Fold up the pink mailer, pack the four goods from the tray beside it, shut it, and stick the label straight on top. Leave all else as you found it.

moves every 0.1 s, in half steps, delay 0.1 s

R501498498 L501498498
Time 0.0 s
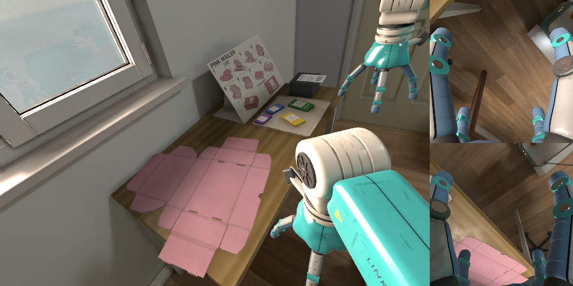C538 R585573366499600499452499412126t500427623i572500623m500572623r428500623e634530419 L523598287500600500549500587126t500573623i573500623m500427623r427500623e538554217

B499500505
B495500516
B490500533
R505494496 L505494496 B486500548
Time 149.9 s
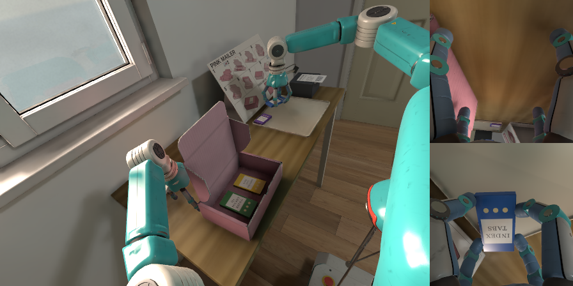C538 R542610441499600501457500410061t500456623i527500623m500530622r459500623e613551426 L456621351527592527406531485126t500572623i573500623m500427623r427500623e462582268

R477486366500556500500
R476488365500558500500
R475488367499558502500e455482490
R476488365499556502500e444476485
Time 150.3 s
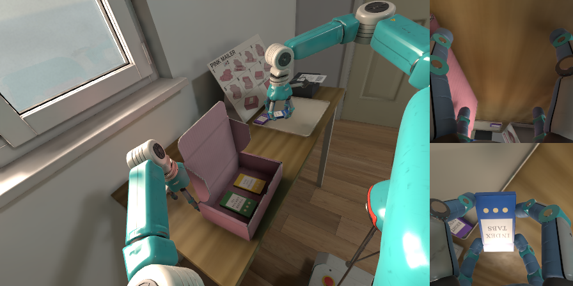C538 R537608411499600501424500436061t500456623i527500623m500530622r459500623e609548424 L456621351527592527406531485126t500572623i573500623m500427623r427500623e462583268

R475488367498554499500
R471488369498550499500
R461490372499540502500
R452492375499528502500e402482452
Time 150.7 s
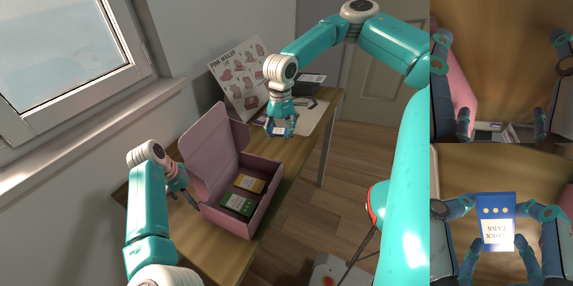C538 R531606382500600501405500469061t500456623i527500623m500530622r459500623e595543420 L456621351527592527406531485126t500572623i573500623m500427623r427500623e462583268

R442492378499516502500i485499495r517499496
R437494382
R425496388
R411496400500500500500
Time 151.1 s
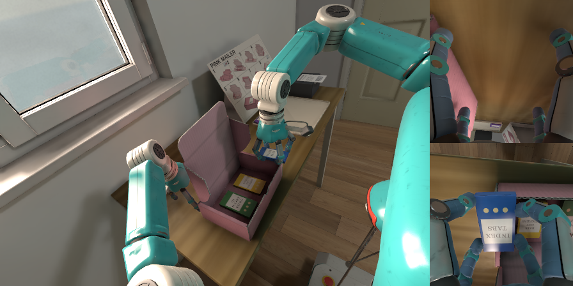C538 R517605355499600500402500478061t500456623i528500623m500530622r459500623e572540407 L456621351527592527406531485126t500572623i573500623m500427623r427500623e462583268

R401498415e412512403
R392502428e423518398
R407520448e440532415
R441550475e461540448
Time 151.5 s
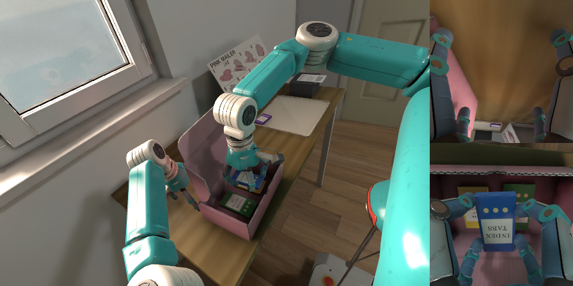C538 R495606337500600500402500478061t500456623i528500623m500530622r459500623e552544386 L456621351527592527406531485126t500572623i573500623m500427623r427500623e462583268

R472564495
R488560499
R496546502
R502536501
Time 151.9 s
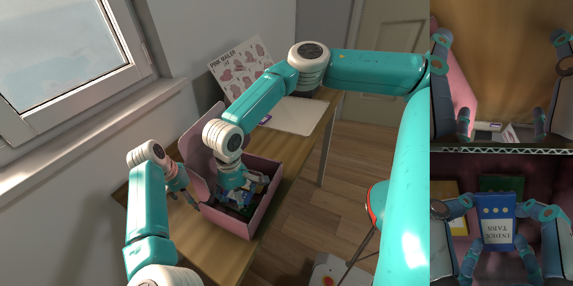C538 R489619335500600500402500478061t500456623i528500623m500530622r459500623e546552378 L456621351527592527406531485126t500572623i573500623m500427623r427500623e462583268

R502522501
hold
Rt500511498i485499495r517499496
hold
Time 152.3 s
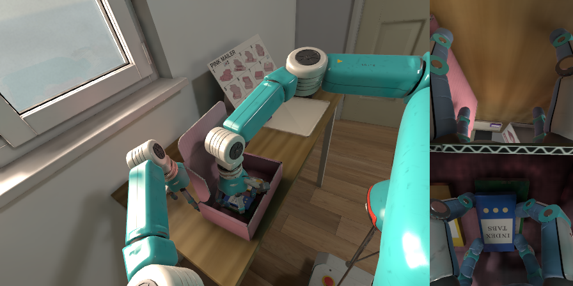C538 R489624335500600500402500478060t500456623i528500623m500530622r459500623e545556379 L456621351527592527406531485126t500572623i573500623m500427623r427500623e462583268

R500498500i486499495r517499496
Rt500505500i492499498m500493499r509499499
Rt500499500i499500500m500499500r500500501
Rt500498500i501500500m500501500r499500500
Rt500498500i503500500m500502500r498500500
Rt500497500i504500500m500503500r497500500
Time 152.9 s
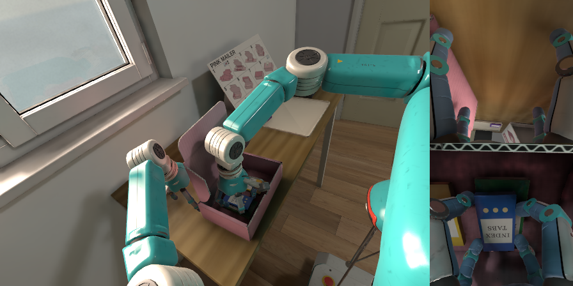C538 R489624336500600500402500478066t500453623i530500623m500532623r456500623e545556379 L456621351527592527406531485126t500572623i573500623m500427623r427500623e462583268

Rt500493500i513500500m500513500r493500500
Rt500482499i531500499m500528499r483500499
Rt500485500i537500497m500529499r484500499
Rt500493500i534500495m500522498r490500499
Rt500502500i511500498m500507499r497500500
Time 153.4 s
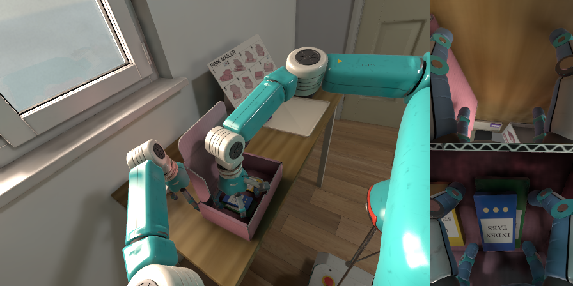C538 R489624336500600500402500478108t500437623i560500623m500558623r442500623e545556379 L456621351527592527406531485126t500572623i573500623m500427623r427500623e462583268

Ri497500501m500499500
Ri491500503m500497501
R501490498
R501476498
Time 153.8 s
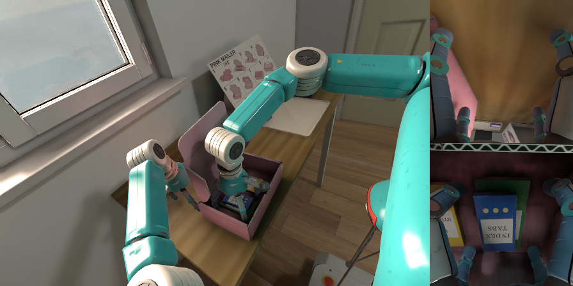C538 R489624336500600500402500478107t500440623i563500622m500561622r440500623e545556379 L456621351527592527406531485126t500572623i573500623m500427623r427500623e462583268

R501458498
R503440500
R521430508
R554434524e538448549
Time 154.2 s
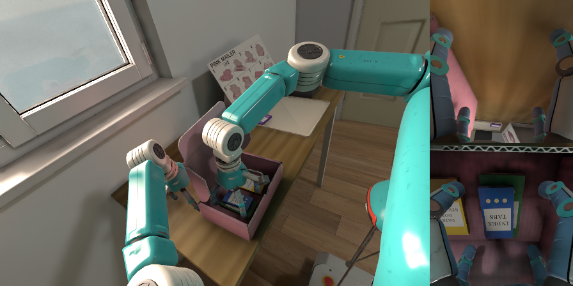C538 R489616336500600500402500478106t500440623i560500623m500560623r440500623e546552379 L456621351527592527406531485126t500572623i573500623m500427623r427500623e462583268

R586450541e555450574
R607474554e573464591
R608490569e580478591
R595496590
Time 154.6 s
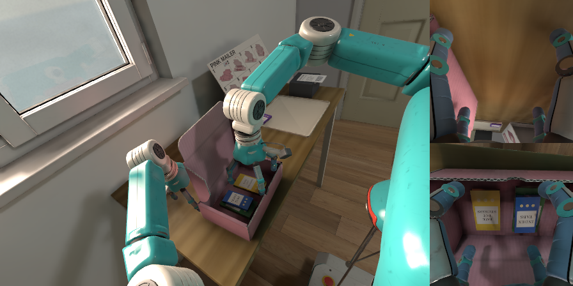C538 R505605344499600500402499478106t500440623i560500623m500560623r440500623e558542394 L456621351527592527406531485126t500572623i573500623m500427623r427500623e462583268

R582498605
R570500611498496499500
R559502618500486497500e601508562
R544504625501472498500
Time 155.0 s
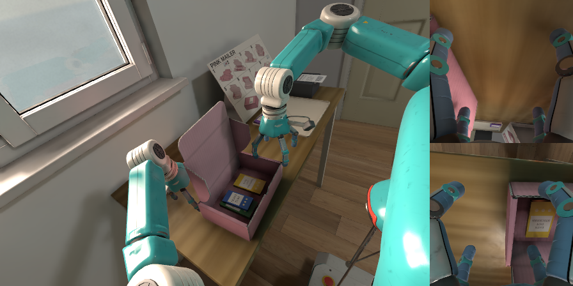C538 R524605366499600500403499477106t500440623i560500623m500560623r440500623e579541413 L456621351527592527406531485126t500572623i573500623m500427623r427500623e462583268

R526506626501454498500
R510508625501440498500
R499510619500432500500
R494510616500428500500e524520512
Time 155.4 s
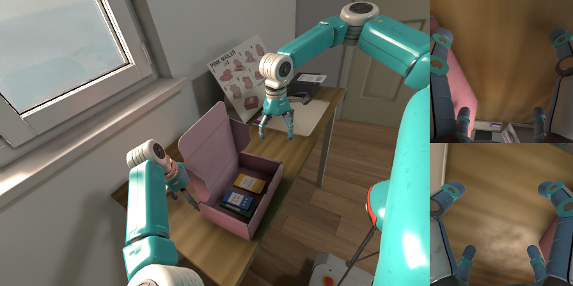C538 R530607394499600500415500447106t500440623i560500623m500560623r440500623e597546421 L456621351527592527406531485126t500572623i573500623m500427623r427500623e462583268

R491510616502426501500e514516508
R491510616502426501500
R493510610501430498500
R494508599501436498500
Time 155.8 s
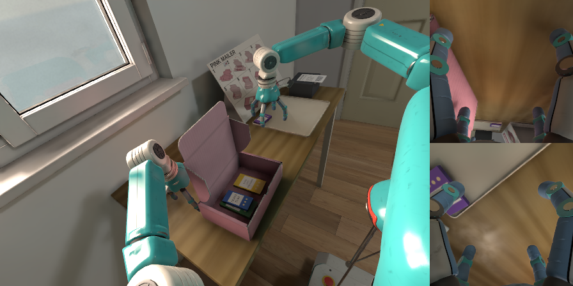C538 R528610420499600500454499411106t500440623i560500623m500560623r440500623e600550424 L456621351527592527406531485126t500572623i573500623m500427623r427500623e462583268

R495504580502446501500
R497502559502460501500
R499500536502476501500
R500498514502490501500
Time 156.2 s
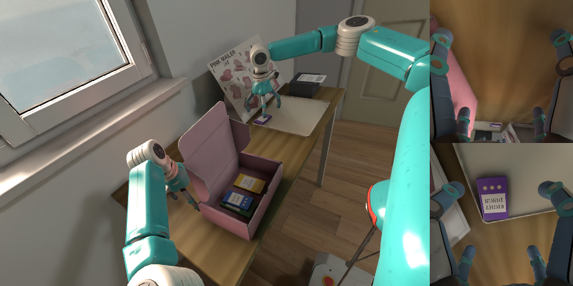C538 R526612439500600500493500400106t500440623i560500623m500560623r440500623e597555424 L456621351527592527406531485126t500572623i573500623m500427623r427500623e462583268

hold
hold
R504512501t500503500i496500500m500495500r504500500
R508530503t500504500i495500500r505500500
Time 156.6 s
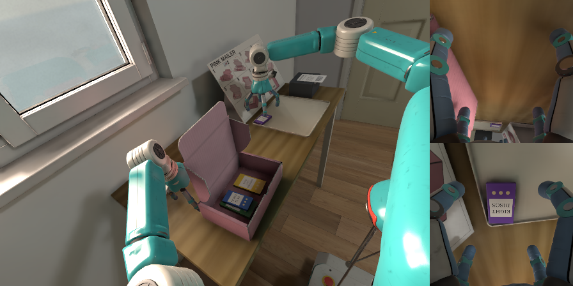C538 R526612441499600500497500400106t500440623i560500623m500560623r440500623e597555424 L456621351527592527406531485126t500572623i573500623m500427623r427500623e462583268

R509542501t500504500i495500500m500495500r505500500
R506542499t500503500i495500500m500495500r505500500e500516503
R504536498t500502500i495500500m500495500r505500500e499512502
R502524497t500502500i495500500m500495500r505500500e499510502 Le498494499
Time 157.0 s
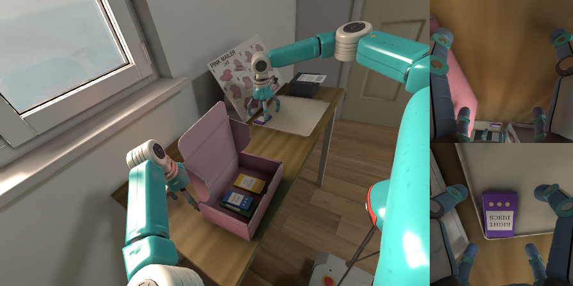C538 R527621441499600500497500400096t500445623i554500623m500554623r446500623e598559424 L456621351527592527406531485126t500572623i573500623m500427623r427500623e462583268

R505512496t500503500i495500500m500495500r505500500e502504501
R509502494t500504500i495500500m500495500r505500500
R513502492t500504500i495500500m500495500r505500500
R512502494t500504500i495500500m500495500r505500500
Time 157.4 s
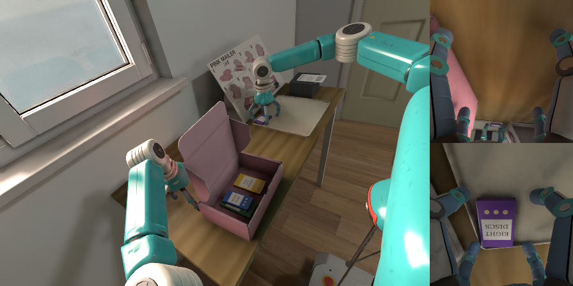C538 R528625440499600500497500400087t500448623i549500623m500548623r451500623e599559425 L456621351526592527406531485126t500572623i573500623m500427623r427500623e462581268

R508502496t500504500i495500500m500495500r505500500
R504506498i495500500m500495500
R503506500t500504500i495500500m500495500r501500500
R504508498t500505500i495500500m500495500
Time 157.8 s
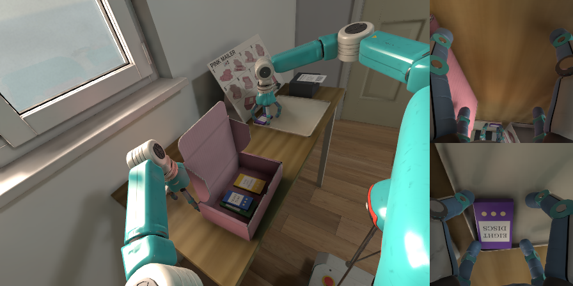C538 R529625440498600501497501400077t500453623i543500623m500543623r453500623e600560425 L456621351527592527406531485126t500572623i573500623m500427623r427500623e462582268

Rt500501500i495500500m500495500
Rt500499500i495500500m500495500
R503506500i495500500m500495500
Ri495500500m500495500
